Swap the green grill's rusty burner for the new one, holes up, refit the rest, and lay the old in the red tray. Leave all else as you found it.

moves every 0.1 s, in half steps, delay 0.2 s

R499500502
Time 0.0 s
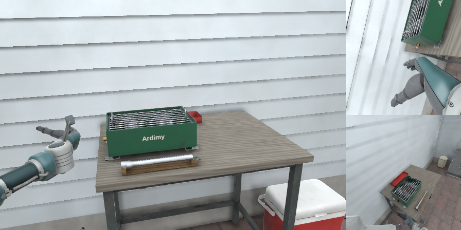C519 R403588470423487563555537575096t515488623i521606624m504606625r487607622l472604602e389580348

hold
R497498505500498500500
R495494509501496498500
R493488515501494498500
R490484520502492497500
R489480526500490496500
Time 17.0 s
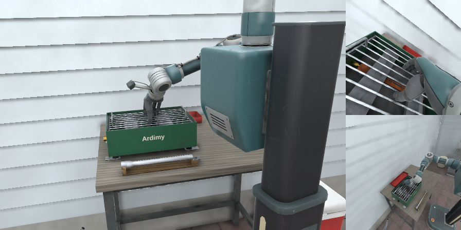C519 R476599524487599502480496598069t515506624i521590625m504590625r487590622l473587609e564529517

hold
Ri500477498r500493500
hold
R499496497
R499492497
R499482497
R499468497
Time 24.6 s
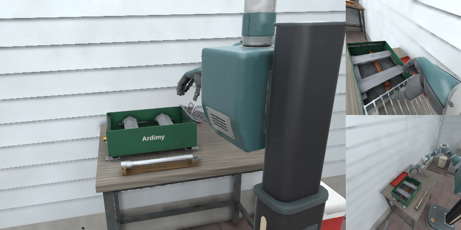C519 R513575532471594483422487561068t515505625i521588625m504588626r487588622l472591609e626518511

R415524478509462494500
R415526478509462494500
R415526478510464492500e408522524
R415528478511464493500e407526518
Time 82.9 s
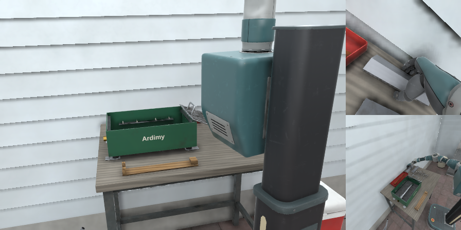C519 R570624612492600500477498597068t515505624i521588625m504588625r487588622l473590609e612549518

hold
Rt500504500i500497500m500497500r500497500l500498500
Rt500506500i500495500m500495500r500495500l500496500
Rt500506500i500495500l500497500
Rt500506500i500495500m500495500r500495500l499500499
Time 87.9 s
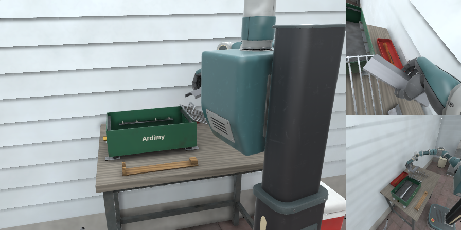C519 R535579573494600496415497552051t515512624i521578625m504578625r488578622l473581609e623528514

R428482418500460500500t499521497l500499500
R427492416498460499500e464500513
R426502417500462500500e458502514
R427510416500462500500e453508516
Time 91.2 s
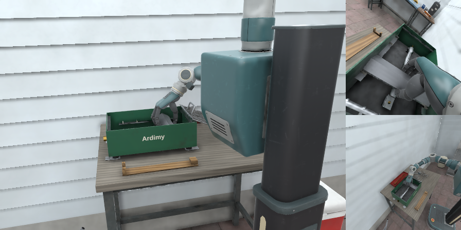C519 R495605528501600492403499477051t515512625i521578625m504578625r487578621l473575609e594543521

R499498497t500499500i500502500m500502500r500502500l500503500
Rt500499500i500502500m500503500r500503499l500503500
Rt500498500i500503500m500503500r500503500l500503500
Rt500496500i500505500m500505500r500506500l501506500
Rt500498500l500507500
hold
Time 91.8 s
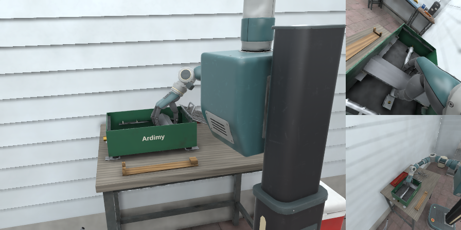C519 R495605528501600492403499477058t515509625i521582626m504582625r487581621l473580609e594543521

Rt500501500
R499498497t500498500i500503500m500504501r500503500l500503500
R499488497
R499476497m500503500
R499458497
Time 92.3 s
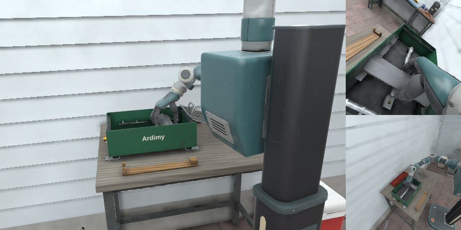C519 R495605527501600492403500477065t515506625i521586626m504587625r487587621l473588609e595543521

R503446499502502501500
R510434506502508504500e523468500
R520430513502516508500
R532426520504524512500
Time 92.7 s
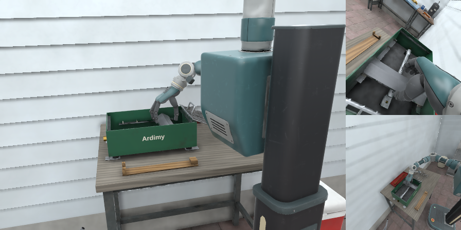C519 R495596528501600493402499478068t515505625i521588626m504589625r487588621l473589609e597538521

R545430525505530515500e575464485
R555434533506534518500
R563444539504536516500
R570464543502536515500
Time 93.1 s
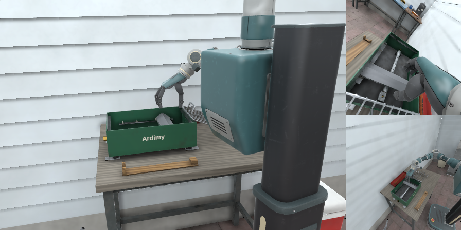C519 R502582533490599497401490496068t515505625i521588626m504589625r487588621l473589609e612531518

R575486546501536514500
R579510551499538513500
R581526552497538512500e572514462
R583538553496538510500e565514462
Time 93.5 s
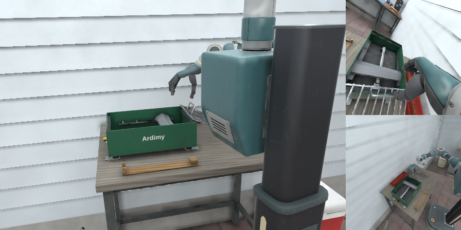C519 R517576542479598502404479521068t515505625i521588626m504589625r487588621l473589609e629531511

R583540553495538509500e561516462
R584544554493538507500e549522466
R584544554492540505500e543518468
R583544556492540502500e532516475
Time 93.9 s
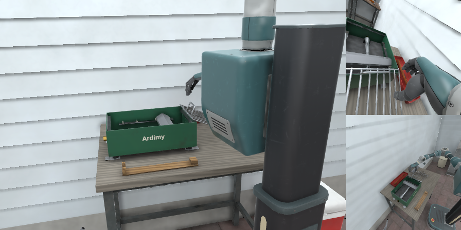C519 R534583554473596505415473546068t515505625i521588626m504589625r487588621l473589609e641535504

R583542556491538499500e524512480
R583542556490538496500e516508486
R583544556489538495500e511506490
R580542553488538493500
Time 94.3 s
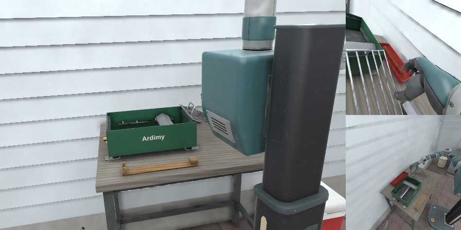C519 R551592566473596506432476569068t515505625i521588626m504589625r487588621l473589609e647537499

R580540553487538490500
R577538554488538488500
R575538553489536487500
R571536548491534485500
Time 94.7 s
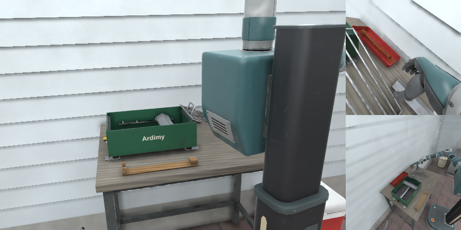C519 R568601577479598504452486587068t515505625i521588626m504589625r487588621l473589609e647538499

R563532543493530484500
R547524534494524487500e481496519
R533516523496516491500
R517504510499508495500
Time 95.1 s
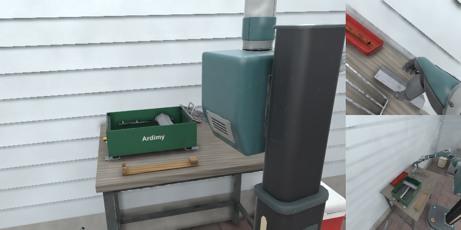C519 R583609587489599501472496596068t515505625i521588626m504589625r487588621l473589609e644539501

hold
hold
hold
hold
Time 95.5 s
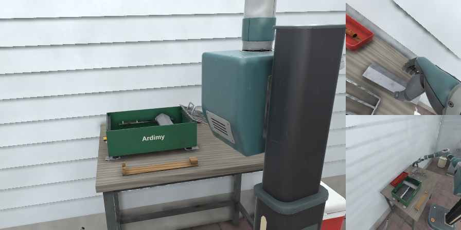C519 R586610590492600500478498597068t515505625i521588626m504589625r487588621l473589609e643538502

hold
R497498498
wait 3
R498506496
R498516496
R500528496
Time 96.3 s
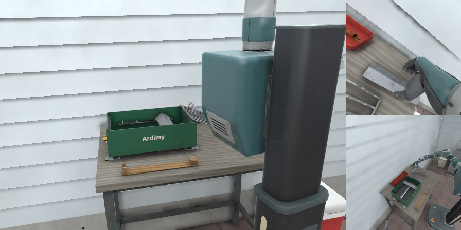C519 R586610590492600500477498597068t515505625i521588626m504589625r487588621l473589609e643539502

R500536496
R500540496
R498540496
R498534496
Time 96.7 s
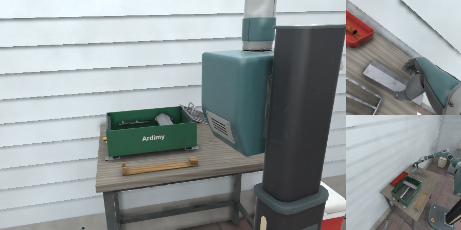C519 R586617590492600500478498597068t515505625i521588626m504589625r487588621l473589609e642541503

R499526497
R500516496
R499510497
hold
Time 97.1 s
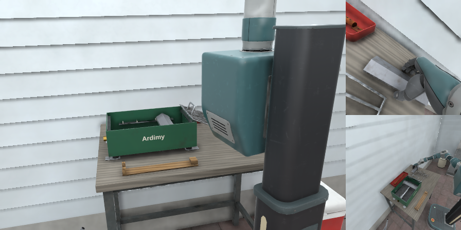C519 R586623590492600500478498597068t515505625i521588626m504589625r487588621l473589609e641543504

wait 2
Rt500504500i500496500m500495501r500495500l500495500
hold
Rt500504500r500495500l500495500
R499502495t500504500i500496500m500495500r500495500l500495500
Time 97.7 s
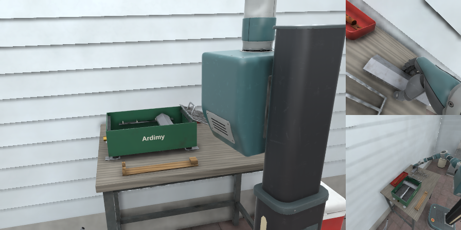C519 R586624590492600500478498597065t515507625i521586626m504587625r487586621l473585609e640544504

Rt500504500i500496500m500495500r500495500l500495500
Rt500504500i500496500m500495500r500495500l500495500
Rt500499500i500495500m500495500r500495500l500495500
Ri500495500m500495500r501500500l500495500
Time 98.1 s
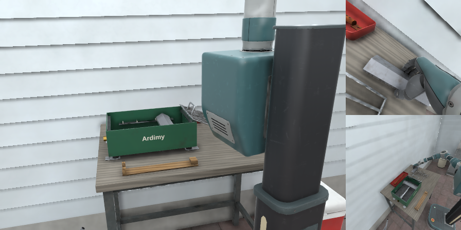C519 R586624590492600501477498597056t515511625i521581626m504584625r487580621l473579609e640544504

Ri500500499m500495500l500495500
Rm500495500r500502500l500495500
Ri500502500m500495500l500495500
Rm500495500l500495500
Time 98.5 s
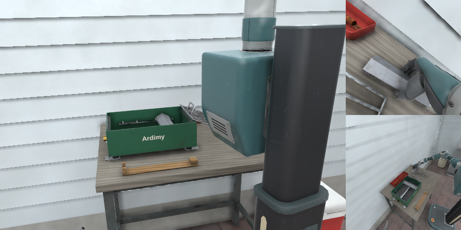C519 R586624590492600501477498597055t515509625i521579625m504580625r488579622l473573609e640544504

Rt500504500i500499500m500499500l500505500
Rt501512499i500494499m500498499r500499500
Rt501520498i500490499m500496499r500498500
Rt501521497i500490499m500494499r500497500
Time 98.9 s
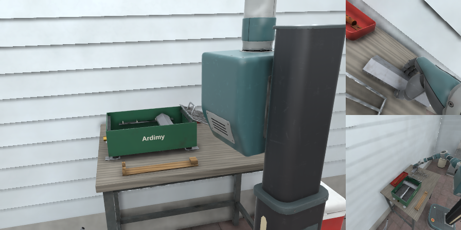C519 R586624590492600500477498597054t515510625i521580625m504578625r487580622l473572609e640544504

Rt501521497i500488499m500491499
Rt501521497r500497500l500498500
Rm500490498
Ri499488498
hold
R500498496
R500492496
R500484496
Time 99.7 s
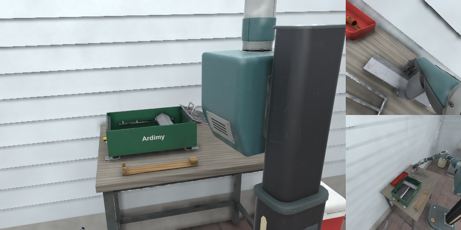C519 R586624590492600500477498597051t515512624i521578625m504578625r487578622l473573609e640544504

R498472496
R497464498
R497462498
R499466497
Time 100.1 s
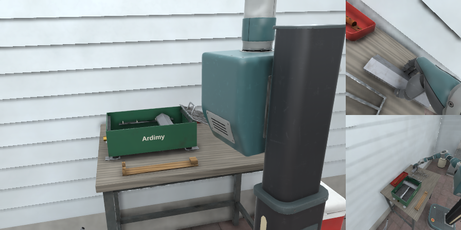C519 R586621589492600500477498597050t515512624i521578625m504577625r487578622l473573609e642542503

R499470497
R499480497
Rt499522497m501492499r501497499
R499496497
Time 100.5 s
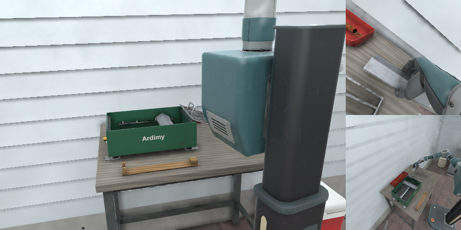C519 R586615589492600500478498597050t515512624i521578625m504577625r487578622l473573609e643541503

hold
hold
R490482494500496500500e500488500
R481466489500490500500
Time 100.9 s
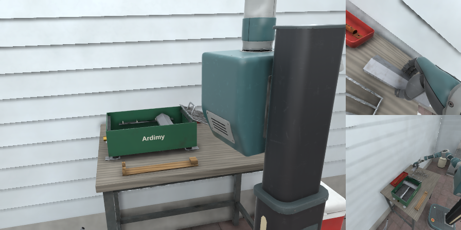C519 R586614589492600500477498597051t515512625i521578625m504577626r488577621l473573609e643541502

R465446481502484501500
R454440472500478500500
R439432465500474500500
R429432459500470500500
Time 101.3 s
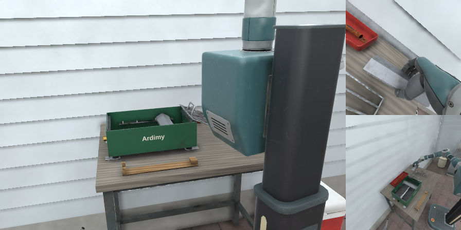C519 R581607587492600500470498595051t515512625i521578625m504577626r488577621l473573609e644537502

R420436454500468500500
R418438454500468500500e483482513
R416440453500470500500e479480515
R416440453500470500500t501522496m500492498r500498500e476478516
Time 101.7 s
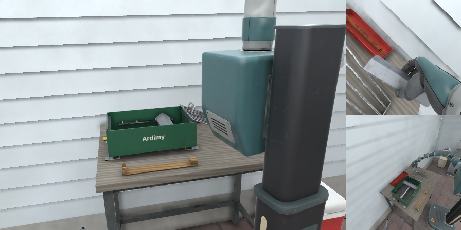C519 R567595579492600498450498587051t515512625i521578625m504577626r488577621l473573609e642534503

R417442452499468502500e469482521
R416442453499468502500e466482521
R414446452500468500500e459482524
R411456450500470500500e454482526
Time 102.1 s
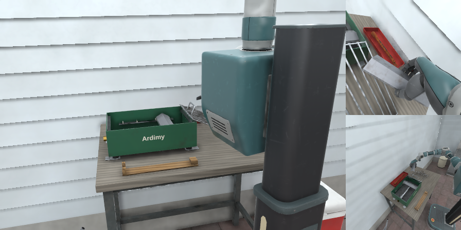C519 R550583570492600496432498574051t515512624i521578625m504577626r488578622l473573609e636530507

R410468447500470500500e451490526
R408478446500470500500e447490526
R407492445500468500500e441496527
R402498445500468500500e434498528
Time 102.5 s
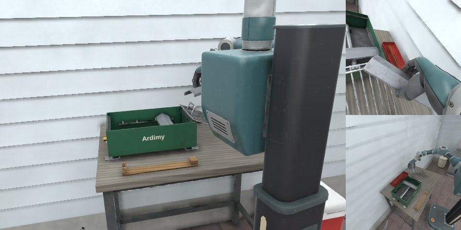C519 R532575560494600495418498557051t515512624i521578625m504577626r488578622l473573609e627527512

R402506445499470502500e432506527
R404510446499470502500e429510524
R405516444500470500500e426510521
R405518444500468500500e420516519
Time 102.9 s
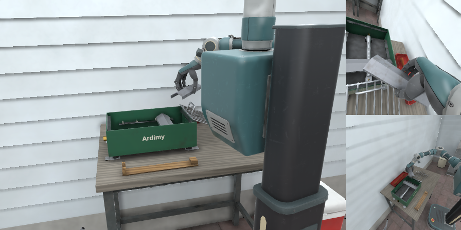C519 R513575550495600493408498538051t515512624i521578625m504577626r488578622l473573609e613527517

R405518444500468500500e415518516
R404518446500470500500e413522512
R404518446502470501500e409524508
R405520444502470501500e407524502
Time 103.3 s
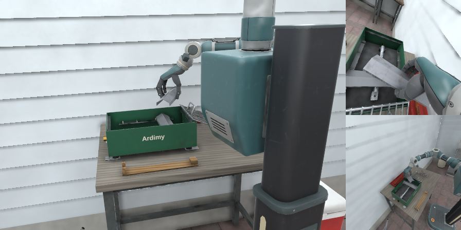C519 R494579539497600492401499516051t515512624i521578625m504577626r488578622l473573609e595530521

R407520445500470500500e404524495
R407518445499470502500e403526490
R412518449499472502500e406530485
R420518454502474501500e412526484
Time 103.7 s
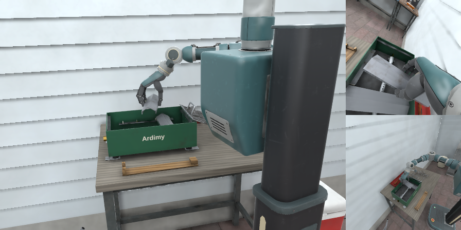C519 R474583529499600492400499495051t515512624i521578625m504577626r488578622l473573609e576534520

R439514462502480501500e430520481
R457510474502486501500e447518484
R479502485500492500500e469508490
R493500493
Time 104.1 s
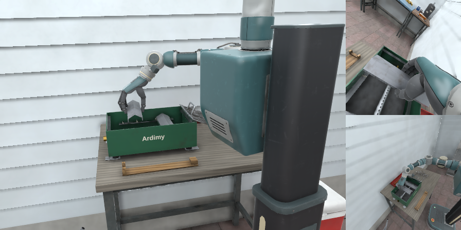C519 R459587521500600492402498478051t515512624i521578625m504577626r488578622l473573609e561538517

hold
hold
hold
hold
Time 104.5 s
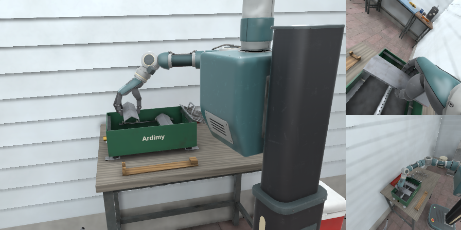C519 R457588520500600492403498476051t515512624i521578625m504577626r488578622l473573609e560539516

R501500498
hold
hold
R501498498
hold
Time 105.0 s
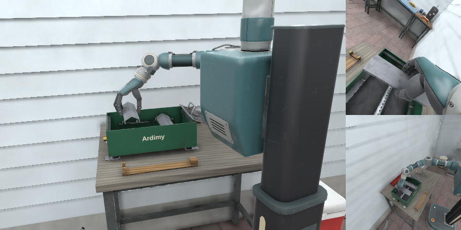C519 R458588520500600492403498476051t515512624i521578625m504577626r488578622l473573609e560539516

hold
R500504496
R500514496503502499500
R500526496
R499536497503500499500
R499544497
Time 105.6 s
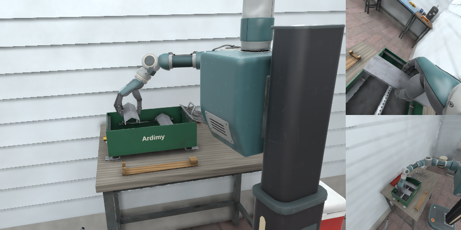C519 R458590520500600493403499477051t515512624i521578625m504577626r488578622l473573609e560540516

R499548497502500501500
R500544496
R500538496
R499528497e490512496
